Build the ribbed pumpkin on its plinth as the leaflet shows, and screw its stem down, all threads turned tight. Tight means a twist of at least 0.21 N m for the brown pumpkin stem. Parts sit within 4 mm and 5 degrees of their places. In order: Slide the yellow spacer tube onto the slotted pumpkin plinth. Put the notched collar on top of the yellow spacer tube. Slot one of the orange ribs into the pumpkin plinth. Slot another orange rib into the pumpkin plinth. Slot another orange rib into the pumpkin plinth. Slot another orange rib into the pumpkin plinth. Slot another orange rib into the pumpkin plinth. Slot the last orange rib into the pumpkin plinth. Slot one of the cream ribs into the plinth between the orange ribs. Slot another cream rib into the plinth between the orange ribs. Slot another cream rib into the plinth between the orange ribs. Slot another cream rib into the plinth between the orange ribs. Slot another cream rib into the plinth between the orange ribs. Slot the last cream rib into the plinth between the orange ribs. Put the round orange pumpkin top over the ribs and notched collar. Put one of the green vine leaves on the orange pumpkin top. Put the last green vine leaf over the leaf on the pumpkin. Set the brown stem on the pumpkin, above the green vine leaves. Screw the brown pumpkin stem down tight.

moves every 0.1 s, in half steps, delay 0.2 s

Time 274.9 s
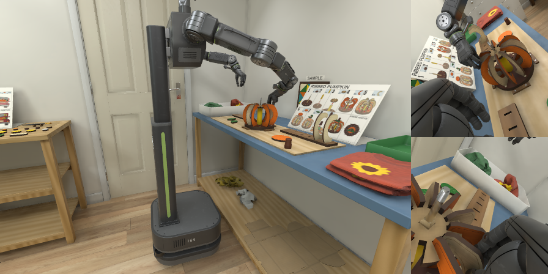C517 R602540544489599504474493596005t513530604i520547606m505547605r491536547l482535542e565470474 L564507611500600500442500581014t513474605i520447605m505447605r492466556l482467550e484447655

R497496500t500497500i500504500m500504500r500498505l500499504
R499482498r500499503
R503464498r500499503l500500502e508476494
R508436494500508500500r500500504l501499504
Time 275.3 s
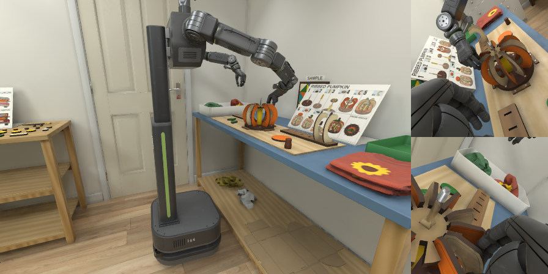C517 R602539544489599505474493596015t513525604i520553606m506553605r491534550l482533545e565470474 L564507611500600500442500581014t513474605i520447605m505447605r492466556l482467550e484447655

R515412491500516500500t500498500i500503499m500503500
R523390487500534503500r500500504
R531382478498550504500t500498500i500503500r500500502e507426441
R537398463499566506500
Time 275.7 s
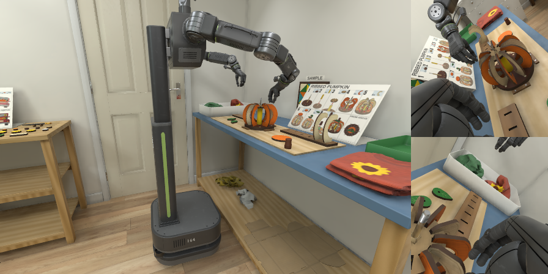C517 R604528544489599505480493598016t513525604i520553605m506554605r491534554l482532549e567465469 L564507611500600500442500581014t513474605i520447605m505447605r492466556l482467550e484447655

R540426447499574506500t500499500
R538460432501578507500
R537482423501578507500
R536494419502578506500e479460440
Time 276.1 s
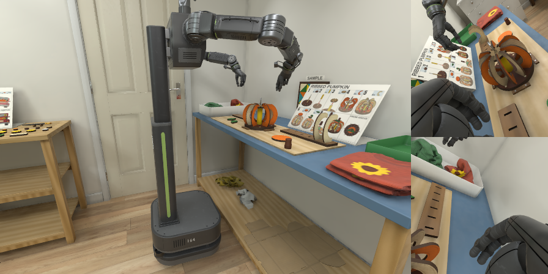C517 R611511537489599508520494598020t512523604i520556606m506556605r491534555l482532550e567452457 L564507611500600500442500581014t513474605i520447605m505447605r492466556l482467550e484447655

R533498419502580506500e481452449
R533498419502580506500e481452459
R533498419505580506500e481458466
R533498419505580506500e483478468
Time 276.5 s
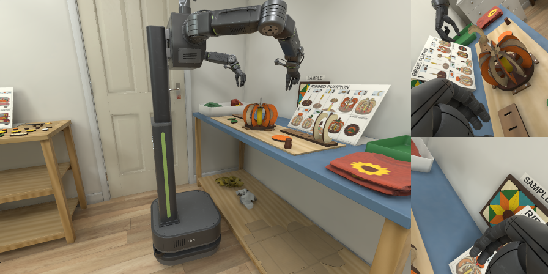C517 R618510523491599514564495576020t512523604i520556606m506556605r491534555l482532550e563444445 L564507611500600500442500581014t513474605i520447605m505447605r492466556l482467550e484447655

R533500419504580505500e482492471
R535498417504580505500
R536500419504580502500
R535502417504580502500
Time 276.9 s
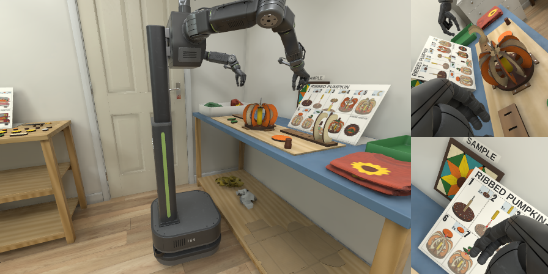C517 R624510508495598520593497537020t512523604i520556606m506556605r491534555l482532550e559439439 L564507611500600500442500581014t513474605i520447605m505447605r492466556l482467550e484446655

R530506418506582501500
R522514417506582501500
R513522416504582499500e498514497
R505532415504582499500
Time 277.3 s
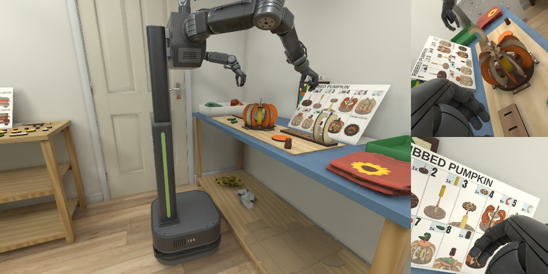C517 R630511494505597524599498489020t512523604i520556606m506556605r491534555l482532550e556442434 L564507611500600500442500581014t513474605i520447605m505447605r492466556l482467550e484447655

R498540413504580499500
R491550413504580499500
R488554413504580499500
R485554415503580498500e509526515
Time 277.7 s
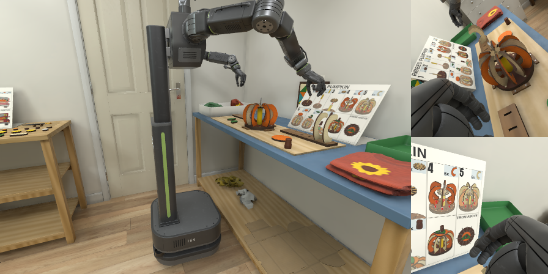C517 R632517479517596522582499443020t512523604i520556606m506556605r491534555l482532550e555445433 L564507611500600500442500581014t513474605i520447605m505447605r492466556l482467550e484447655

R486552423503574498500
R488540439502558499500
R490528457500540500500
R493514478500522500500
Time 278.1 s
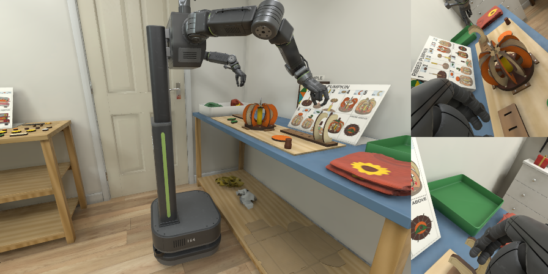C517 R630526464527595515548500412020t512523604i520556606m506556605r491534555l482532550e555449434 L564507611500600500442500581014t513474605i520447605m505447605r492466556l482467550e484447655

hold
hold
hold
hold
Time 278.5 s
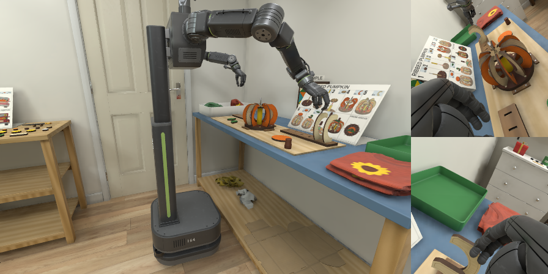C517 R629529460529595512536501407020t512523604i520556606m506556605r491534555l482532550e556451435 L564507611500600500442500581014t513474605i520447605m505447605r492466556l482467550e484447655

hold
hold
R498500501
hold
hold
R497498500
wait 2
R497512500
R497526500
R497542500
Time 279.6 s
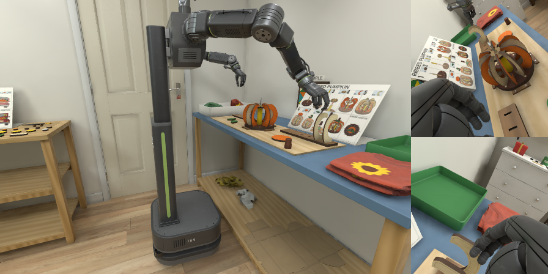C517 R629529460529595511536500407020t512523604i520556606m506556605r491534555l482532550e556452435 L564507611500600500442500581014t513474605i520447605m505447605r492466556l482467550e484447655

R497552500t500503500i500496500m500498500
R497550500t500505500i500494500m500495500
R497542500499502498500i500494500
R496524501t500504500i500494500m500495500
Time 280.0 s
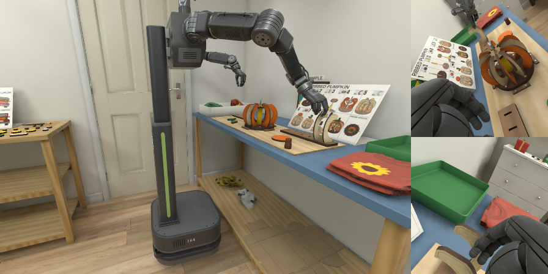C517 R629537460528595511536500407018t512524604i520554606m506555605r491534555l482532550e557455438 L564507611500600500442500581014t513474605i520447605m505447605r492466556l482467550e484447655

R496510501t500504500i500494500m500495500
R497502500500500500500t500504500i500494500m500495500
Rt500504500i500494499m500495500
Rt500499500i500498499m500495500
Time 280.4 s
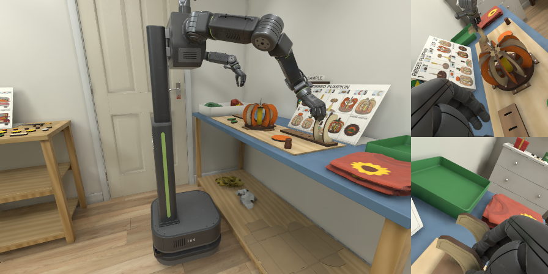C517 R629541460529595511535500406006t513529604i520547606m506548605r491534555l482532550e558458440 L564507611500600500442500581014t513474605i520447605m505447605r492466556l482467550e484447655

Rt501507498i499495498m499497499
Rt503523491i497489496m499492495r500500498l500501499
R497496500t505535481i495483492m498487491l501500498
R497488500t506537477i494481490m499484489r500500497e505490504
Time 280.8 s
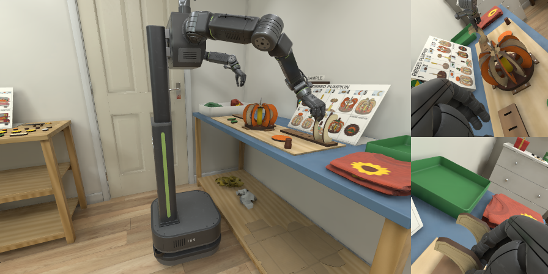C517 R629541460529595511535500406003t513529605i521544605m505545605r491534555l482532550e558458440 L564507611500600500442500581014t513474605i520447605m505447605r492466556l482467550e484447655

R497474500t505537477i493480489m498483489l501500498
R498454501500498500500t505536478r500500498l501500498
R497434502500496500500r500500498l500500498
R495408504500488500500i493480490r500500498l500500498
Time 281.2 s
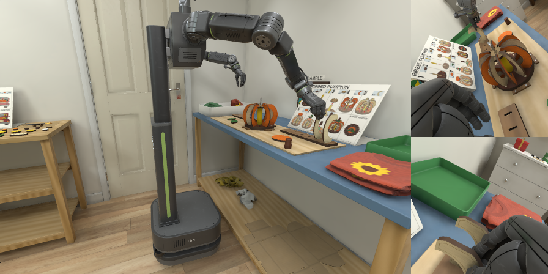C517 R629539460529595511535500406000t512532604i521544606m505545605r491534553l483533547e558457439 L564507611500600500442500581014t513474605i520447605m505447605r492466556l482467550e484447655

R493386508500480500500
R491372517502468499500r500500498l500500498e470444452
R485374529500456497500
R475400550500442497500
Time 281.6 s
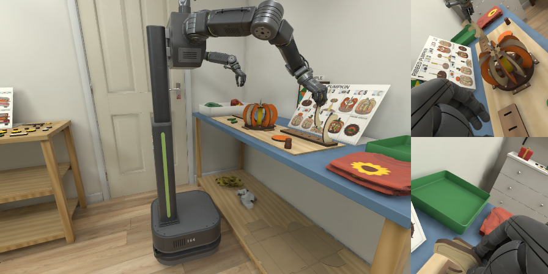C517 R629522462528595513543500410000t512532604i521543606m505545605r492534550l482533545e555450433 L564507611500600500442500581014t513474605i520447605m505447605r492466556l482467550e484447655

R467434569500430497500t507536477r500501498l500501499
R463466582500422497500
R462486588500418497500
R462494591503418498500e491494489
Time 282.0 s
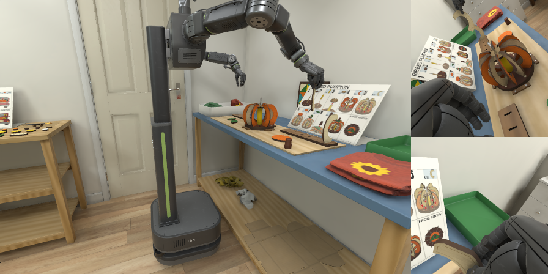C517 R625506471523595522572499431000t512532604i521543606m505545605r492534548l482533544e548443425 L564507611500600500442500581014t513474605i520447605m505447605r492466556l482467550e484447655

R460498592503418498500
R460502592503418498500
R460508592505418496500
R462520591506418498500
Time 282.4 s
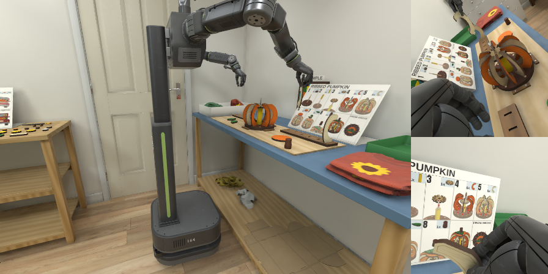C517 R618505487511594531596498473000t512532604i521543606m505545605r492535548l482534543e545442423 L564507611500600500442500581014t513474605i520447605m505447605r492466556l482467550e484447655

R462536591504418499500e533496533 Le504500499
R460558589504418499500
R463574587504420499500t507536478i493479489r500501499l500501499e553510562
R469586580504424499500e552534566
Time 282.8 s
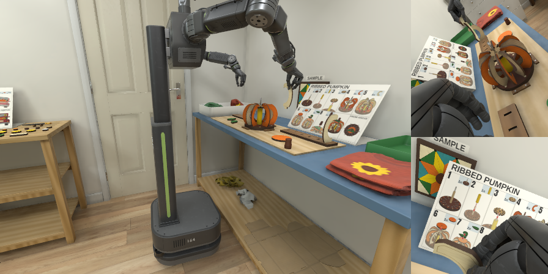C517 R611510504494594534597497523000t512532604i521543606m505545605r492535548l482534543e548442425 L564507611500600500442500581014t513474605i520447605m505447605r492466556l482467550e484447655

R472588572504432499500e541566562
R477574558506446498500
R482552542506462498500
R487530523504478499500
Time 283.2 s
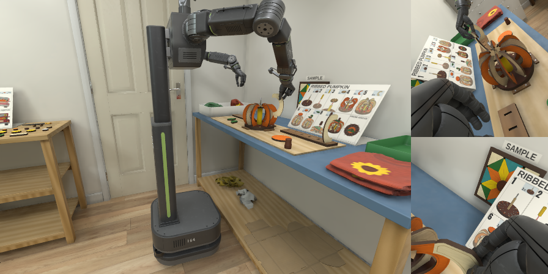C517 R605525518479593530577497563000t512532604i520543606m505545605r492536547l482535542e557447436 L564507611500600500442500581014t513474605i520447605m505447605r492466556l482467550e484447655

hold
hold
hold
hold
